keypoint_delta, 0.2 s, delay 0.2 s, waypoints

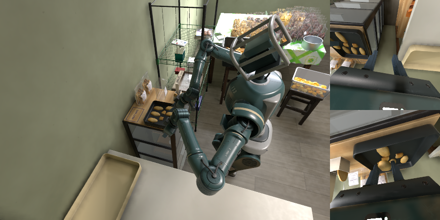R -24 917 840, -61 77 17, -31 -3 -95, 33. L -55 826 581, -36 91 21, -50 0 -87, 42. Base. Camera 1874, -6 74 67, 100 8 0

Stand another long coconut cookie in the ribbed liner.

R510449555504522436491485461 L500499501499500499499500499 B500500500
